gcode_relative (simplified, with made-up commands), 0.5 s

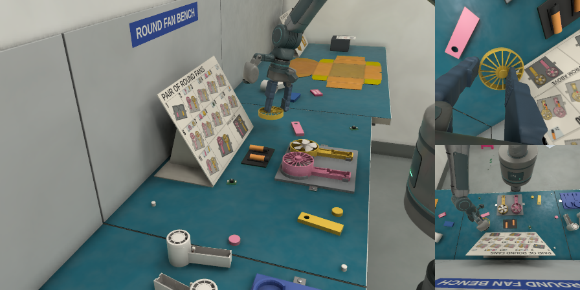R 646 -195 90, 15 16 -97, 64 73 22, 52. Base. Camera 203 977 594, 43 -77 -46, -88 -48 -3

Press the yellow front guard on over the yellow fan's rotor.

G91 G1 X-33.2 Y97.1 Z-2.1 A0.0 B0.1 C1.7 S44.8
